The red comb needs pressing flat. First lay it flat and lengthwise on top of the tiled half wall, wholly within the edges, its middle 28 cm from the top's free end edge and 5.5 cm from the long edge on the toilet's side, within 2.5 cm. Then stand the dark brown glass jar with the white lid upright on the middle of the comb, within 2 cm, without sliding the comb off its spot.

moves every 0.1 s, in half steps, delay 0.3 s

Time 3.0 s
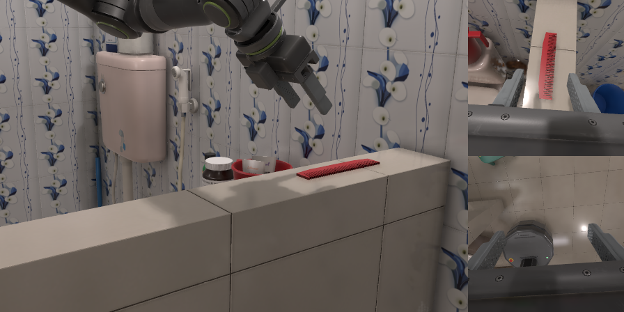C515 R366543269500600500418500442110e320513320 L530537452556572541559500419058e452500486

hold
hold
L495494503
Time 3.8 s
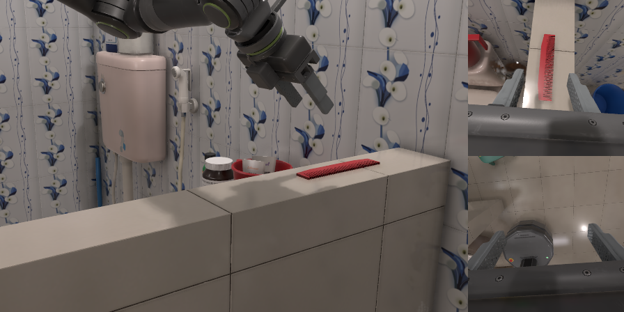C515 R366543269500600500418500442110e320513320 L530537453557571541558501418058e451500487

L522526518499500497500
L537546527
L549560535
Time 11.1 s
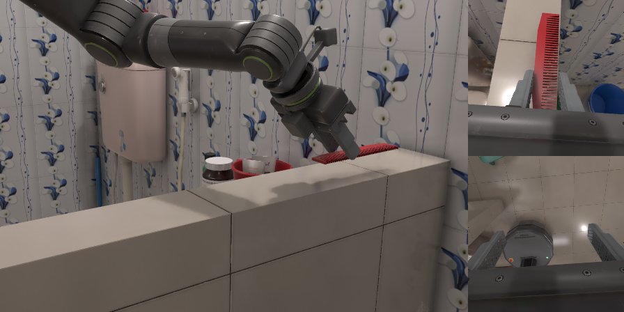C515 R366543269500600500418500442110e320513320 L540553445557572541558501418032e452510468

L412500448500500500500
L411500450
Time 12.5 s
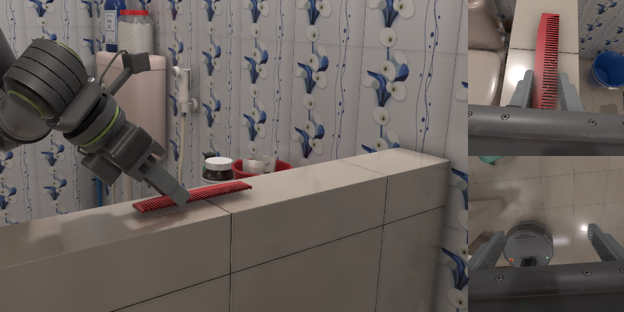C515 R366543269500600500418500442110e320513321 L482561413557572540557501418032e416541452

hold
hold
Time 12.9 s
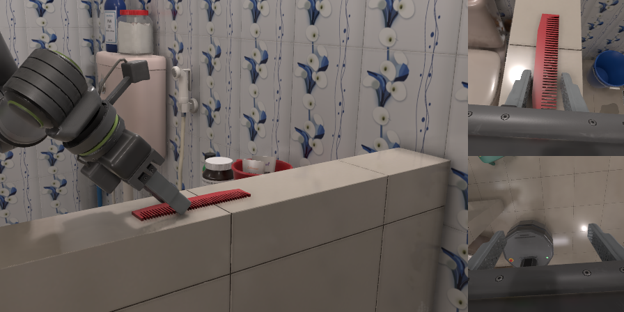C515 R366543269500600500418500442110e320513321 L482562413557572540557501418046e414542452

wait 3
L502500501
hold
hold
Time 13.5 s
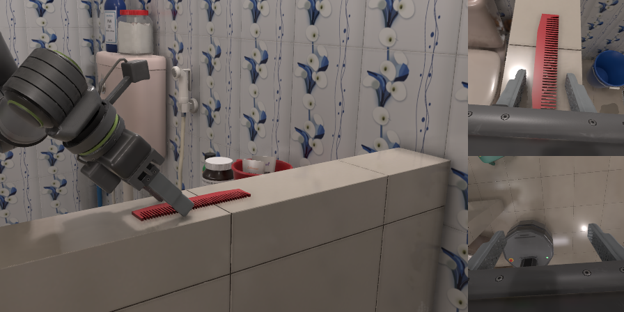C515 R366543269500600500418500442110e320513321 L482562413557572540557501418052e414542452

hold
L499480504
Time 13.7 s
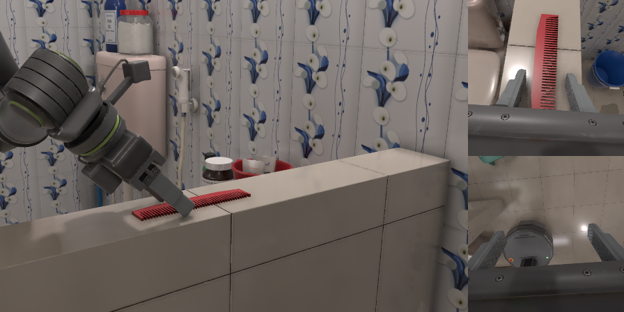C515 R366543269500600500418500442110e320513321 L482563413557572540557501418052e414542452

L501464509498500499500
L510464535497500497500
L518472565497500495540
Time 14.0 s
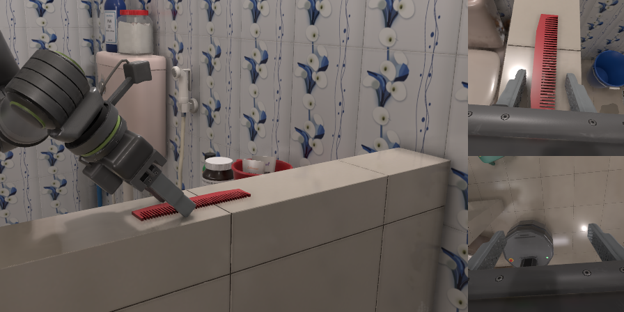C515 R366543269500600500418500442110e320513321 L482563413557572540557501418052e415542452

L524482588497500495540
L524490599499498497540
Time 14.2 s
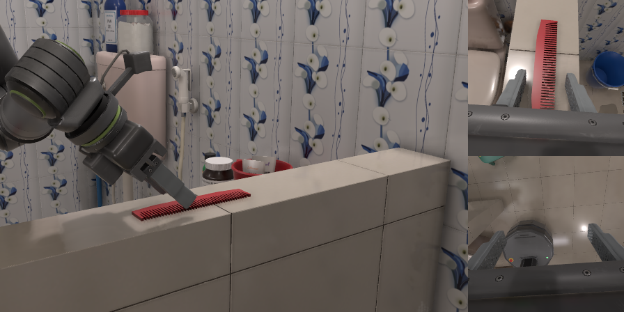C515 R366543269500600500418500442110e320513321 L483559413557572540557500418052e416541453

L523496602501494498540
L521498602500492500540
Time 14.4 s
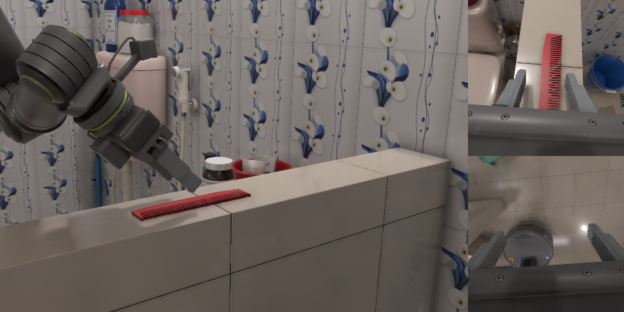C515 R366543269500600500418500442110e320513321 L485556420559571539557498418052e420539461

L517500602501490503527
L515502602501490503500
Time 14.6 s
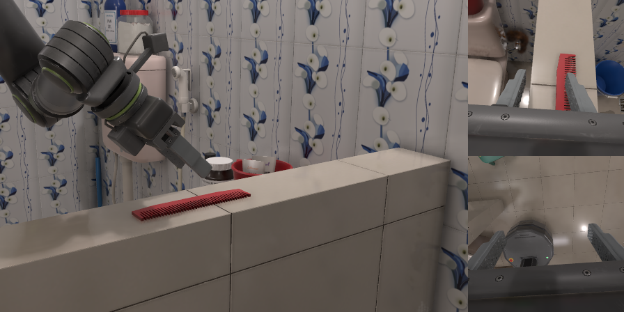C515 R366543269500600500418500442110e320513321 L488555431559571539557497418059e424534474

L513506601501490503500
L512510603501490503500
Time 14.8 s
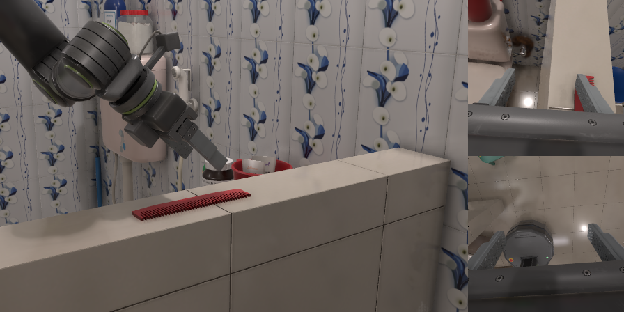C515 R366542270500600500418500442110e320513321 L490555442558570541560497420087e427527486

L512514603501490503500
L510516602501490503500
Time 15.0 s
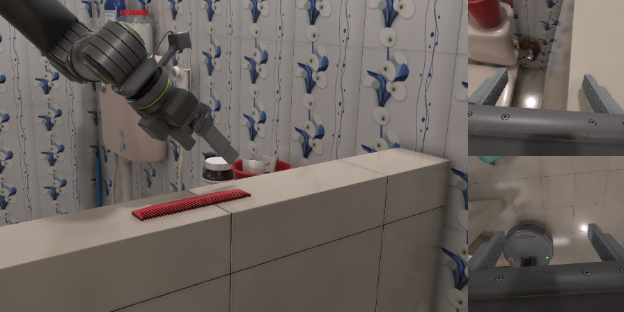C515 R366543269500600500418500442110e320513320 L492555454556571543563498422100e430518496

L507516601501490504500
L507516601499490504500
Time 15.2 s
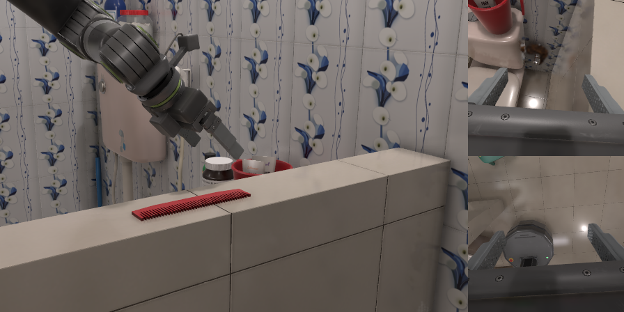C515 R366543269500600500418500442110e320513320 L494557465553571546566499425100e432508505

L505516601499490504500
L503514600499490504500
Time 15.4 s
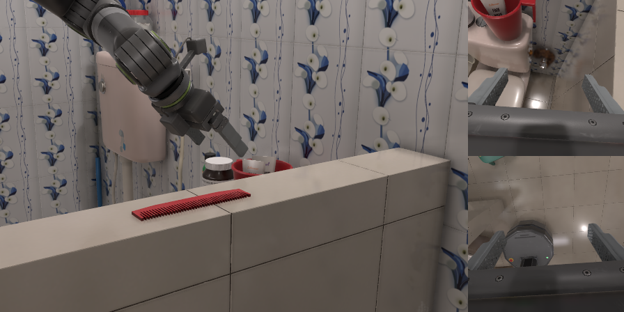C515 R366543269500600500418500442110e320513320 L496559476551571548569500427100e432500511

L502512602499490504500
L502510604499490504500
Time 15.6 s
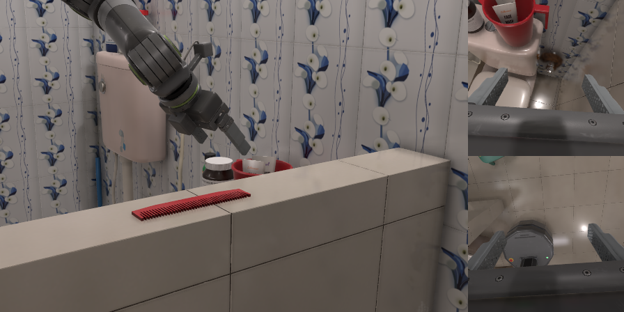C515 R366543269500600500418500442110e320513320 L497561488548572550572501430100e433491516

L497506604499490504500
L496502602499490502500
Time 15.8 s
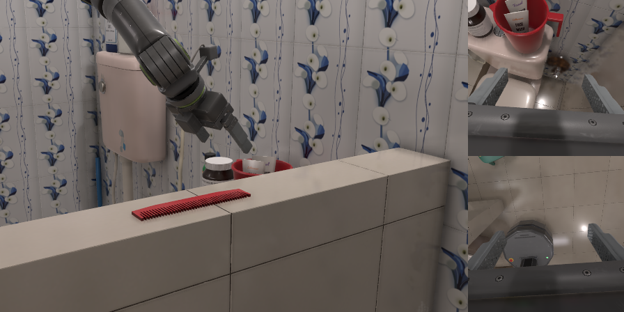C515 R366543269500600500418500442110e320513320 L497563499545573551574502433100e433485519

L493500603499490502500
L491498602497490501500
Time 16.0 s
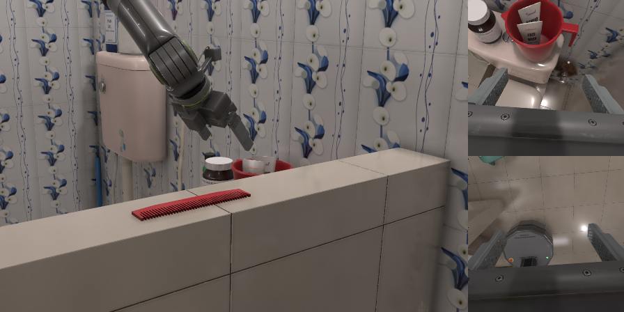C515 R366543269500600500418500442110e320513320 L498565510541574553577503436100e432479521

L488494601497490501500
L485492602497490501500
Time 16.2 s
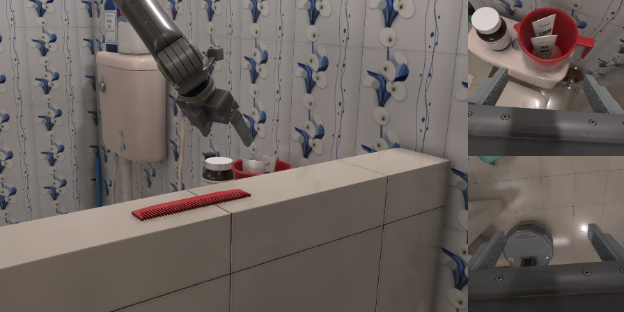C515 R366543269500600500418500442110e320513320 L498565522539575554579503439100e432474523

L483488602498492499500
L481486601499494497500
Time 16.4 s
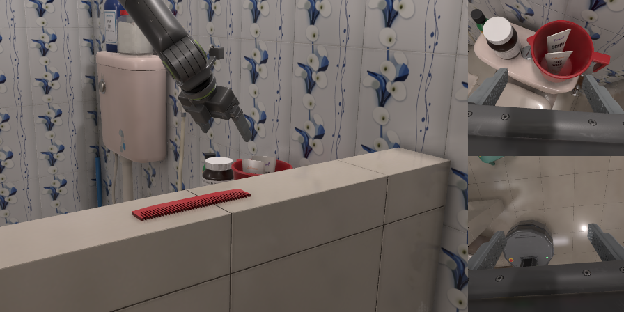C515 R366543269500600500418500442110e320513320 L497565533536576554581503442100e431471524

L478486598499494497500
L479484590499494497500
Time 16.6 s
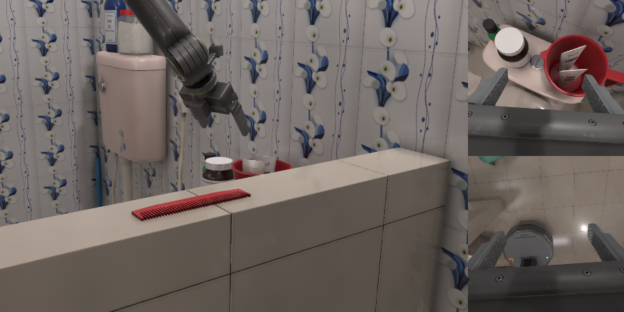C515 R366543269500600500418500442110e320513320 L496565545533577555584503445100e430468525

L481486570499494497500
L484490549499496497500
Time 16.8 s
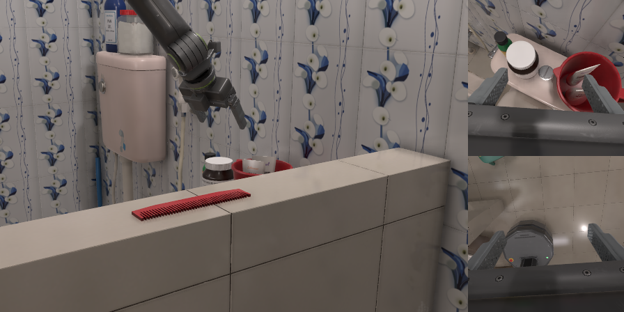C515 R366543269500600500418500442110e320513320 L494564556532577555585502447100e428466526

L492494525
L496496507
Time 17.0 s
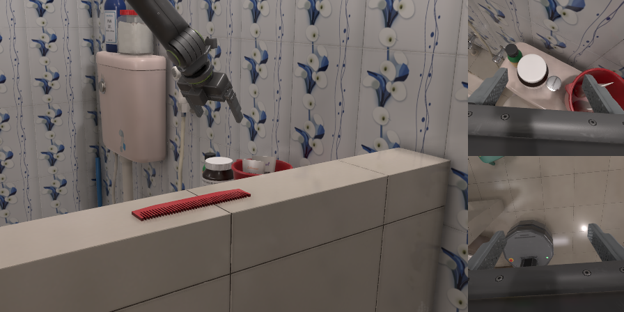C515 R366543269500600500418500442110e320513320 L492562566532577555586501449100e426465528

hold
hold
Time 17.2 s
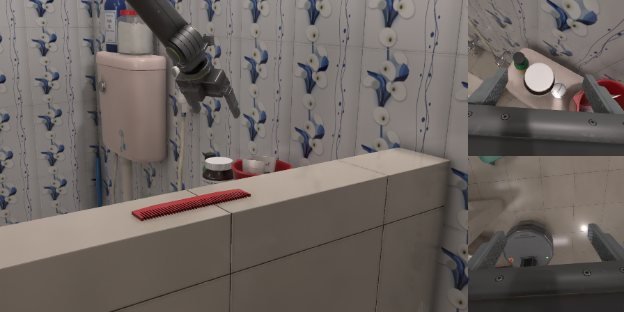C515 R366543269500600500418500442110e320513320 L491561572532577555587500451100e425465529

hold
hold
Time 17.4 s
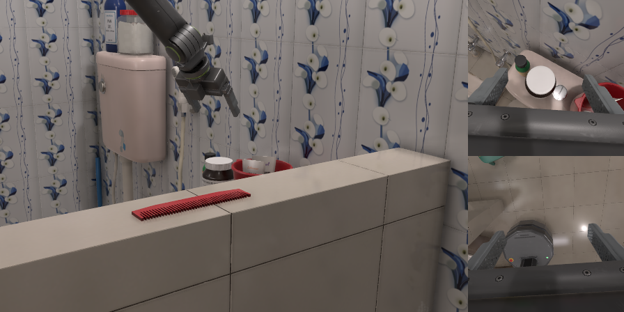C515 R366543269500600500418500442110e320513320 L491561573532577555587500451100e425465529

hold
L496498499
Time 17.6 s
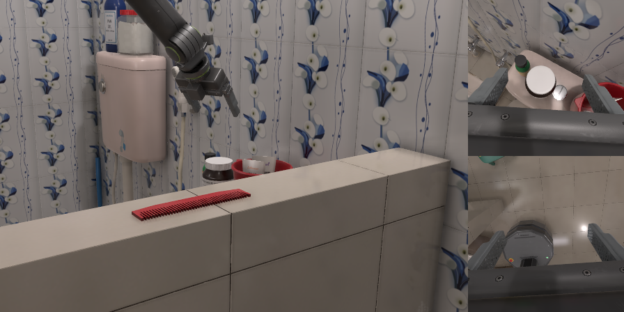C515 R366543269500600500418500442110e320513320 L491561573532577556587500451100e425465529

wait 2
L496498501
R497508501e503508499 L496506501e500512500
R497524501e503522499 L496522501e500528500
R496538501e502536501 L496538499e500544500
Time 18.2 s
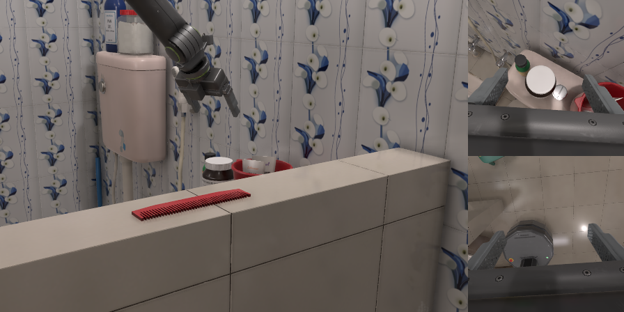C515 R366543269500600500418500442110e320513320 L491561573532577556587500451100e425465529

R498548499e502542501 L498548499e498556499
R498552499e501544503 L498550499e498560499
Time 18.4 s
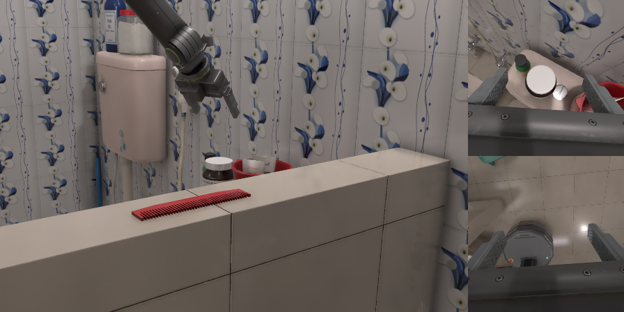C515 R366544269500600500418500442110e320513320 L491563573532577556587500451100e425466529

R497544501e502542501 L496542501e498550499
R496538501e502538501 L496536501e500542500
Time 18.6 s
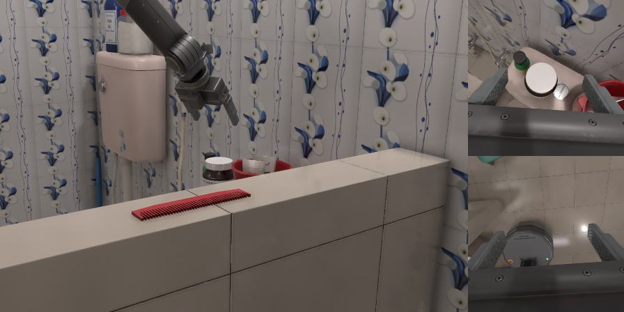C515 R366549269500600500418500442110e320517320 L491568572532577556587500451100e425471529

R496534501e503536499 L496534501e503540499
R496528501e503536497 L498528499e504532499
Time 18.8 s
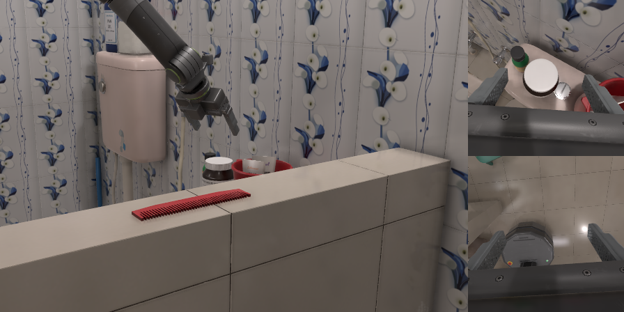C515 R366555269500600500418500443110e320523321 L491574572532577556587500451100e424477529

R497516501e505524497 L498514499e507518498
Re505508497
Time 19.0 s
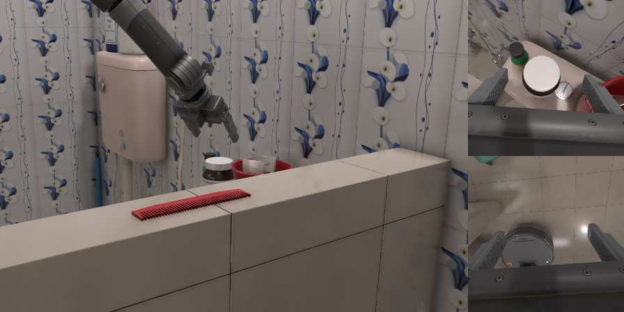C515 R366559269500600500418500442110e320527321 L491578572532577556587500451100e424481529

L496498501
hold
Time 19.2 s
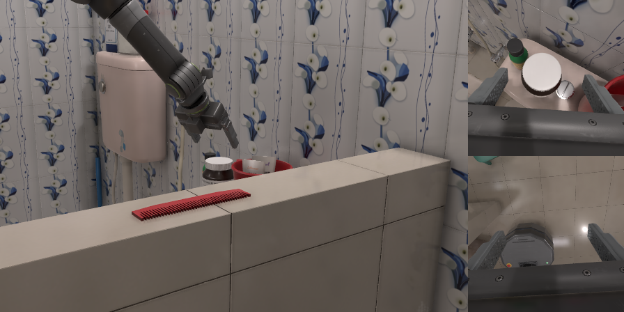C515 R366562269500600500418500442110e320531320 L491581572532577556587500451100e424485529

hold
L497500501
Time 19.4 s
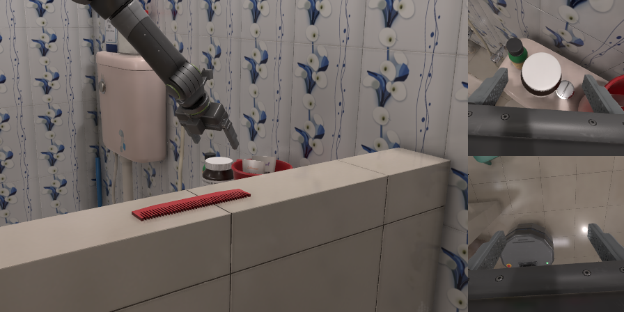C515 R366562269500600500418500442110e320533320 L491581572532577556587500451100e425485529

L499512504
L499524508
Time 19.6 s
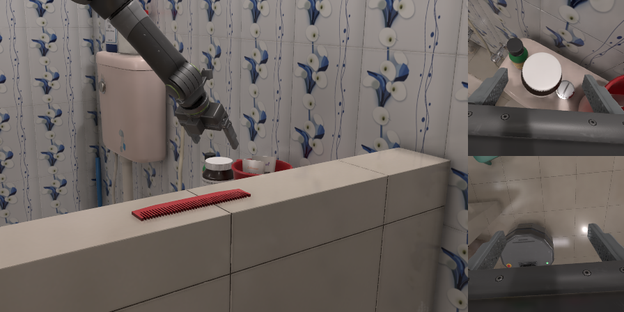C515 R366562269500600500418500442110e320533320 L491581573532577556587500451100e425485529

L499540515
R497498501 L501548517
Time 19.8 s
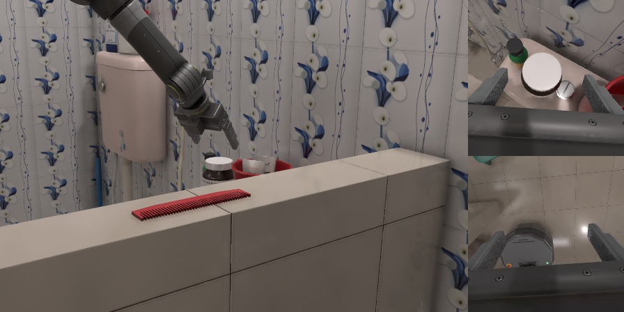C515 R366563269500600500418500442110e320533320 L491581573532577556587500451100e425485529

L499544515501498498500
L499532510
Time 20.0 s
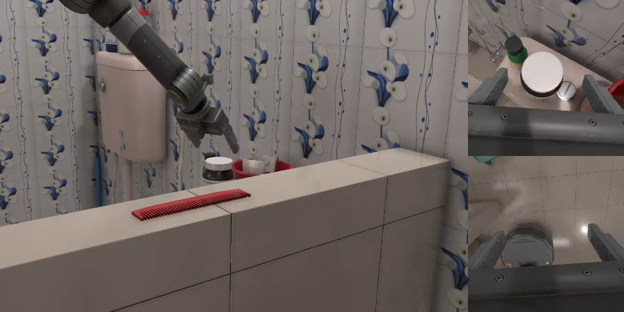C515 R366563269500600500418500442110e320533320 L491585574532577556587500451100e424489529

L499516504
L497502501
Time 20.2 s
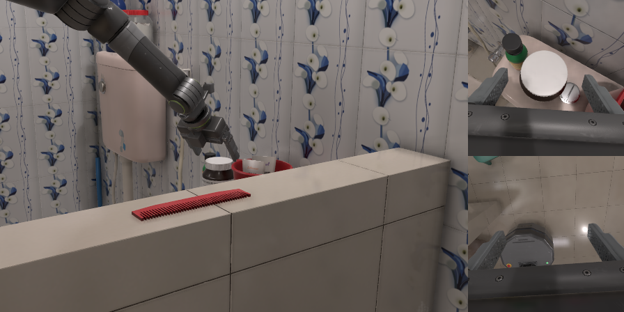C515 R366562270500600500418500442110e320533320 L491591576531577556587500451100e422498528

hold
hold
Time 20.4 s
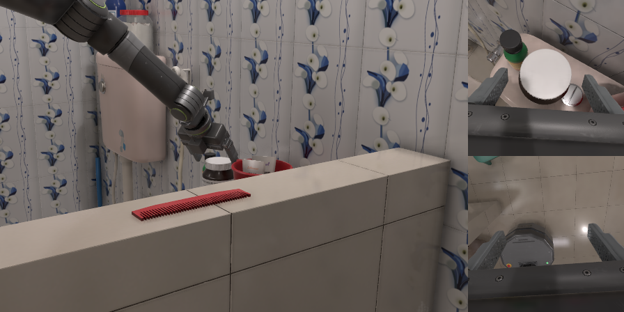C515 R366563269500600500418500442110e320533320 L492594577531577556587499452100e422503527

hold
hold
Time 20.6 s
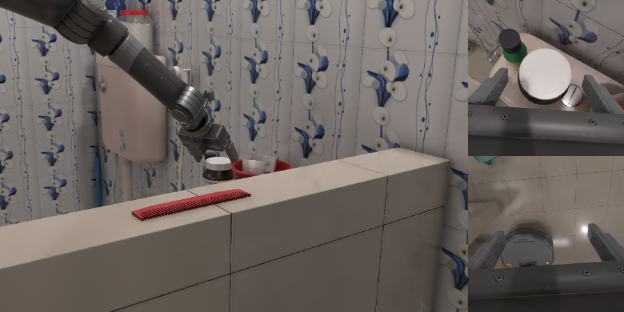C515 R366563269500600500418500442110e320533320 L492594577532577556587500451100e422504526

hold
L498496499
hold
L497498501
hold
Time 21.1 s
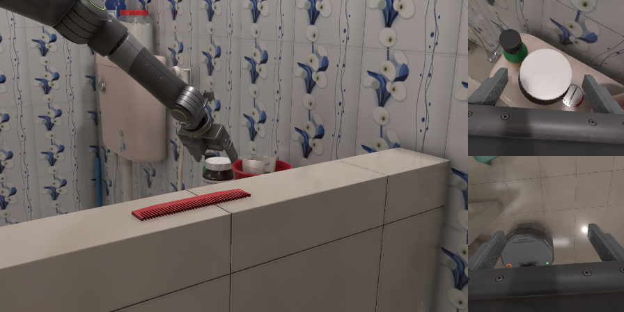C515 R366563269500600500418500442110e320533320 L492594577532577556587499451100e422504526

hold
L499512504
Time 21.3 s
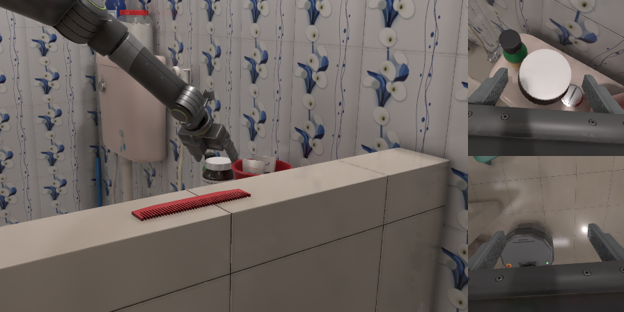C515 R366563269500600500418500442110e320533320 L492594577532577556587499451100e422504526

L502528507
L504544508
